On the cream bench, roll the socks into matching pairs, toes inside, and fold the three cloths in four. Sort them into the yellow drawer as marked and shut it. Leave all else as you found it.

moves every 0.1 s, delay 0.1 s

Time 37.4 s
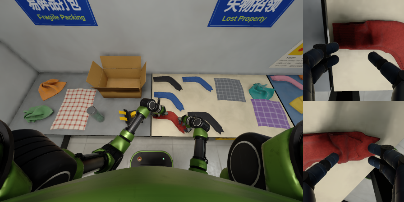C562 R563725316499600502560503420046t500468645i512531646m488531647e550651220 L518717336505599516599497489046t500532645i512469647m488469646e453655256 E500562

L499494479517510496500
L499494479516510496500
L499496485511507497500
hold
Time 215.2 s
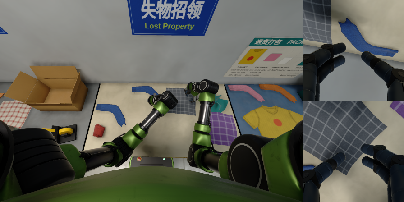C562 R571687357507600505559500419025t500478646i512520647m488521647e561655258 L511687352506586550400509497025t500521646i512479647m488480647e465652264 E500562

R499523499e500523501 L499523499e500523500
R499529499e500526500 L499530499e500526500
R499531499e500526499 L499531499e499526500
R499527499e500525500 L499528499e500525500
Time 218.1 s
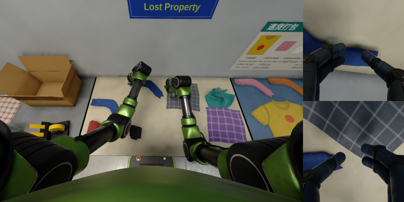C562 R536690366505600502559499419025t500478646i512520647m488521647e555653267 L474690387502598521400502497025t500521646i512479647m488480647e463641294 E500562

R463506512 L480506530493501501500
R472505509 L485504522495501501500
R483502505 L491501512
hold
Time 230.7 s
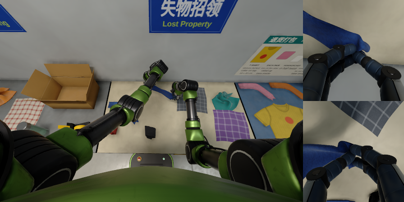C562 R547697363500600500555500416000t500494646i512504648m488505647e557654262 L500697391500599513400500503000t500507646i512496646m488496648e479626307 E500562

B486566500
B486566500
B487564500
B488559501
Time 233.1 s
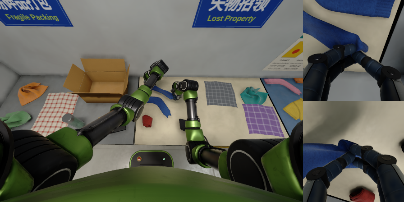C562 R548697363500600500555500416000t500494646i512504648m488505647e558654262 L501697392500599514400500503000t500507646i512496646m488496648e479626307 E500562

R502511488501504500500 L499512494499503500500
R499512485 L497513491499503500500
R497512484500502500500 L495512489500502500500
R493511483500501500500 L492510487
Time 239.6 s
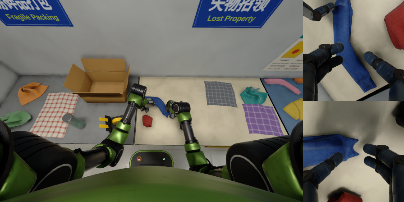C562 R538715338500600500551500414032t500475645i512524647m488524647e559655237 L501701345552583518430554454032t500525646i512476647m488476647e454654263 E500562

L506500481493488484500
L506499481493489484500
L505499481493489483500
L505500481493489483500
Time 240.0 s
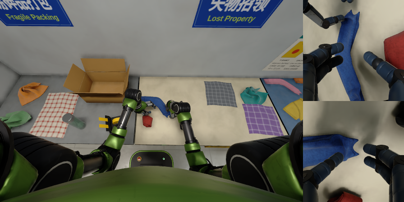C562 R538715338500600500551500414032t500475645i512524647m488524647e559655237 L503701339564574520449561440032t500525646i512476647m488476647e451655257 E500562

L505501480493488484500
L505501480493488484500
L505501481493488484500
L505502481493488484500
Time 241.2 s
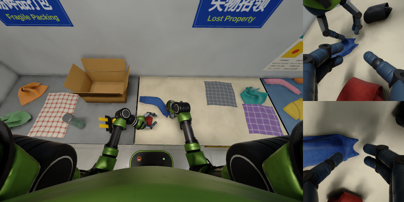C562 R538715338500600500551500414032t500475645i512524647m488524647e560655237 L509702321583542536515547413032t500525646i512476647m488476647e445654233 E500562

L503504483489488487500
L503504482490488487500
L504504482490488487500
L504504482490488487500
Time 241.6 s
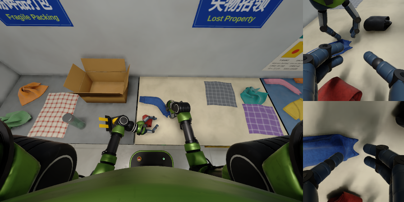C562 R538715338500600500551500414032t500475645i512524647m488524647e560655238 L510704315583534544534531411032t500525646i512476647m488476647e444653226 E500562

L504503482489488487500
L504503482489488487500
L504504483489488487500
L503503485491489489500
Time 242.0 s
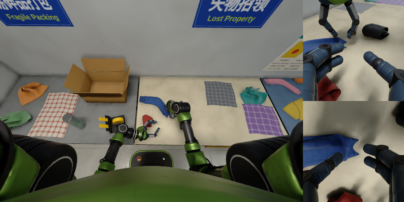C562 R538715338500600500551500414032t500475645i512524647m488524647e560655238 L512705309581528552550512414032t500525646i512476647m488476647e442651220 E500562

L502503489493492491500
L501501493
hold
L500500499500499499500
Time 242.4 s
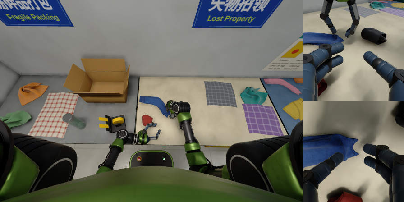C562 R538715338500600500551500414032t500475645i512524647m488524647e560655238 L512706306579525557558500419032t500525646i512476647m488476647e440650216 E500562

hold
hold
L500499499
R501500499 L501499499 B500501500
R502500499 L502499499 B500502500
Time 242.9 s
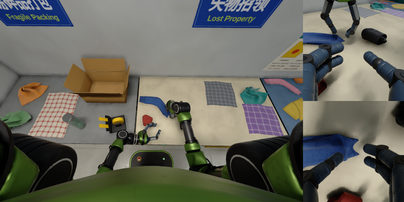C562 R538715338500600500551500414032t500475645i512524647m488524647e560655238 L512706306578524557559500419032t500525646i512476647m488476647e440650216 E500562

R503500499 L503500499 B500503500
R504499499 L504500499 B500504500
R505499499 L505500499 B501505500
R507499498 L507499499 B501506500
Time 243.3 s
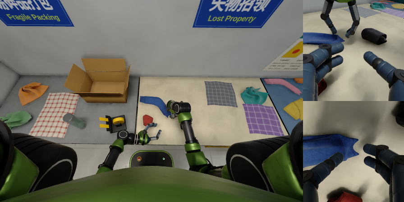C562 R539716338500600500551500414032t500475645i512524647m488524647e559655237 L513706306578524557559500419032t500525646i512476647m488476647e439650216 E500562

R508500498 L508499499 B501507500
R509500498 L509499498 B501508500
R511499498 L510500498 B501509500
R512499498 L512500498 B501510500
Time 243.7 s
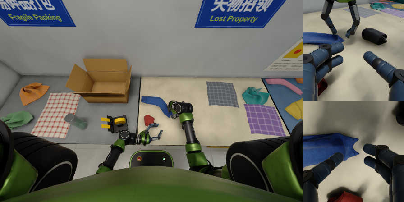C562 R542716338500600500551500414032t500475645i512524647m488524647e559655237 L516706306578524557559500419032t500525646i512476647m488476647e437650217 E500562

R513499498 L513500498 B501511500
R514500498 L514499497 B501512500
R515500498 L515499497 B501513500
R516500498 L516500497 B501513500
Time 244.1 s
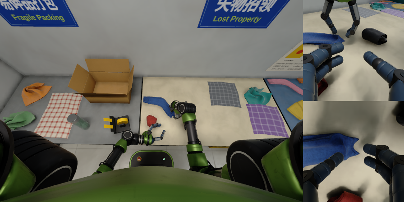C562 R547715337500600500551500414032t500475645i512524647m488524647e558655236 L520706305578524557559500419032t500525646i512476647m488476647e435650219 E500562

R516500497 L516500497 B502514500
R518500497 L517500497 B502515500
R518500498 L518500498 B502515500
R519499498 L519499498 B501515500
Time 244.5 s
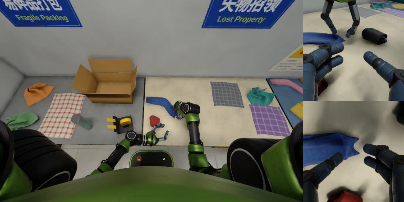C562 R552716336500600500551500414032t500475645i512524647m488524647e557655235 L526706304578524557559500419032t500525646i512476647m488476647e432651223 E500562

R519499497 L519499497 B502516500
R520499497 L520499496 B502517500
R520499497 L520500497 B502517500
R520500497 L520500498 B501517500
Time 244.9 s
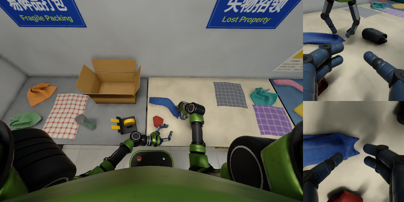C562 R559715336500600500551500414032t500475645i512524647m488524647e556655235 L533706304578524557559500419032t500525646i512476647m488476647e431652227 E500562

R521500497 L520500497 B502517500
R521500497 L520499497 B502517500
R521499497 L521499497 B502517500
R521499498 L521500497 B502517500
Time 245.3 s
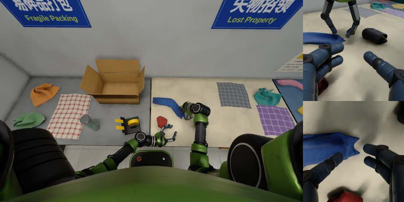C562 R567716335500600500551500414032t500475645i512524647m488524647e556655236 L540706303578524557559500419032t500525646i512476647m488476647e432653232 E500562

R520499497 L520500496 B502517500
R520500497 L520499497 B501517500
R520500497 L519499497 B501516500
R519499497 L519499497 B502515500
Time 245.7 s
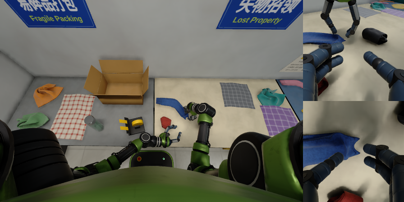C562 R574716334500600500551500414032t500475645i512524647m488524647e555655237 L548706302578524557559500419032t500525646i512476647m488476647e433654236 E500562

R519499498 L518500497 B502515500
R518500498 L518500497 B502515500
R517500497 L517499498 B501514500
R516499497 L516500497 B501513500
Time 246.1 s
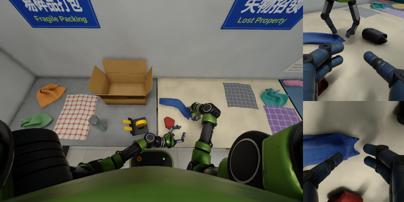C562 R581716333500600500551500414032t500475645i512524647m488524647e555655239 L554706301578524558559500419032t500525646i512476647m488476647e436654239 E500562

R515499497 L515500497 B501513500
R514499498 L515499497 B502512500
R513499498 L513499497 B501511500
R513499498 L512499498 B501510500
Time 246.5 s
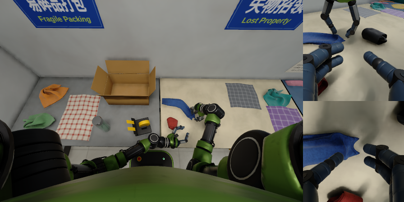C562 R586716333500600500551500414032t500475645i512524647m488524647e555655241 L560706301578524557559500419032t500525646i512476647m488476647e440655242 E500562

R512499498 L511500498 B501509500
R510499498 L510500498 B501508500
R508500498 L509500498 B501507500
R507500498 L508499498 B501506500
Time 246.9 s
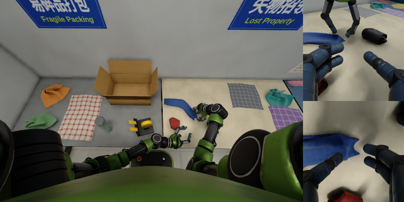C562 R591715332500600500551500414032t500475645i512524647m488524647e556655243 L564706300578524557559500419032t500525646i512476647m488476647e442655244 E500562

R506499498 L506499498 B500505500
R505499499 L505499499 B500504500
R504499499 L503500498 B500503500
hold
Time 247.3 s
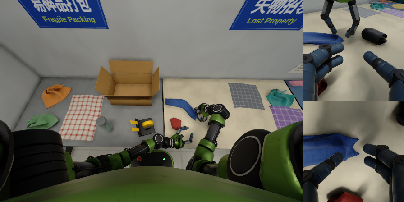C562 R593716332500600500551500414032t500475645i512524647m488524647e556655244 L567706300578524557559500419032t500525646i512476647m488476647e444655245 E500562

R501499499 L501500499
hold
hold
L499499499
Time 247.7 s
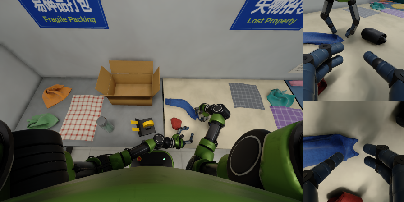C562 R594715332500600500551500414032t500475645i512524647m488524647e556655244 L567706300578524557559500419032t500525646i512476647m488476647e444655245 E500562

hold
hold
hold
R498501501502500501500
R496504503503500502500
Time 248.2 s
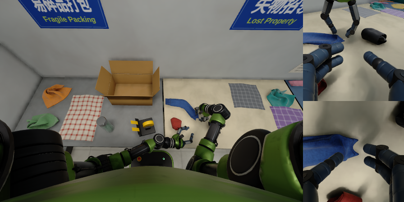C562 R594715332500600500551500414032t500475645i512524647m488524647e556655244 L567706300578524557559500419032t500525646i512476647m488476647e444655245 E500562

R495506504504501502500
R494506504504501502500
R494506504504501502500
R495506504504500502500
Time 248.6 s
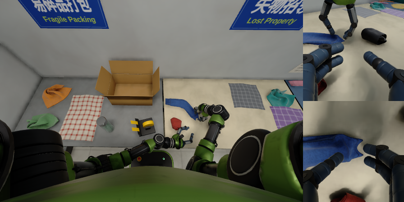C562 R592717334498600504550505414032t500475645i512524647m488524647e556655243 L567706300578524557559500419032t500525646i512476647m488476647e444655245 E500562

R497507503
R498508501
R499509499
R499509499
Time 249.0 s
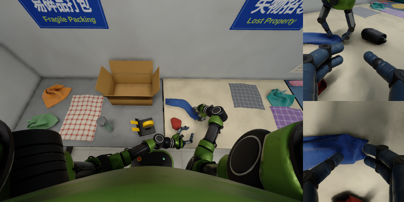C562 R591720335496600507550508414032t500475645i512524647m488524647e556655244 L567706300578524557559500419032t500525646i512476647m488476647e444655245 E500562

R500506499
hold
hold
hold
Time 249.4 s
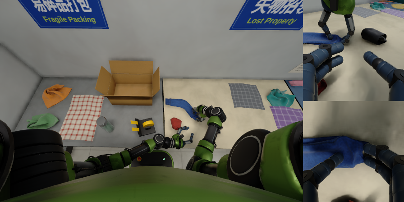C562 R591723335496600507550509414032t500475645i512524647m488524647e556655244 L567706300578524557559500419032t500525646i512476647m488476647e444655245 E500562

hold
R499500499
R499501499
R499502499
R499502499
R499502500
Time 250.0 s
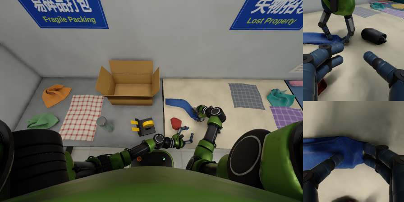C562 R591723335496600507550509414032t500475645i512524647m488524647e556655244 L567706300578524557559500419032t500525646i512476647m488476647e444655245 E500562

R499502500
R499502499
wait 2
R499502500t500505500i500496500m500495500
R498502501
R498502502t500505500i500496500
